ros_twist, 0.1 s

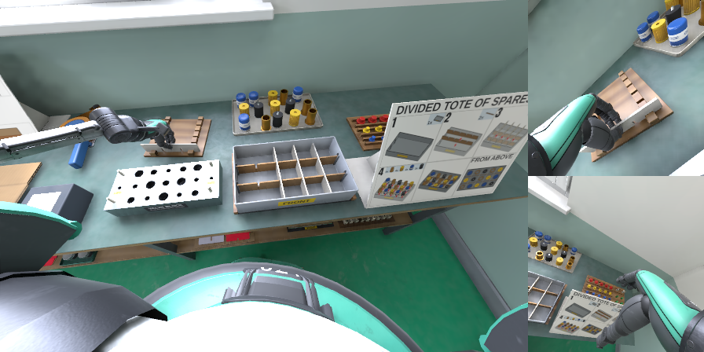R 418 -310 527, 0 0 -100, 100 0 0, 96, tips 15 -12 123, 21 106 124, 4 106 125, -13 107 122, -28 104 102. L 479 408 49, 3 1 -100, -99 -12 -3, 0, tips 16 -42 122, 21 -56 124, 3 -56 122, -10 -40 66, -21 -39 60. Base. Head 8 53. Camera 109 11 521, 52 9 -85, 14 -99 -1

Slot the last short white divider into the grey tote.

right_twist: {linear: {x: 0.000, y: 0.000, z: 0.000}, angular: {x: 0.00, y: 0.00, z: 0.00}}
right_gripper: {position: 0.096}
right_thumb: {thumb_x: 0.000, thumb_y: 0.000, thumb_z: 0.000}
right_index: {index_x: 0.000, index_y: 0.000, index_z: 0.000}
right_middle: {middle_x: 0.000, middle_y: 0.000, middle_z: 0.000}
right_ring: {ring_x: 0.000, ring_y: 0.000, ring_z: 0.000}
right_little: {little_x: 0.000, little_y: 0.000, little_z: 0.000}
left_twist: {linear: {x: 0.001, y: -0.001, z: 0.080}, angular: {x: -0.07, y: -0.10, z: -0.17}}
left_gripper: {position: 0.000}
left_thumb: {thumb_x: 0.000, thumb_y: 0.000, thumb_z: 0.000}
left_index: {index_x: 0.000, index_y: 0.000, index_z: 0.000}
left_middle: {middle_x: 0.000, middle_y: 0.000, middle_z: 0.000}
left_ring: {ring_x: 0.000, ring_y: 0.000, ring_z: 0.000}
left_little: {little_x: 0.000, little_y: 0.000, little_z: 0.000}
cmd_vel: {linear: {x: 0.000, y: 0.000}, angular: {z: 0.00}}
head: {pan: 0.00, tilt: 0.00}
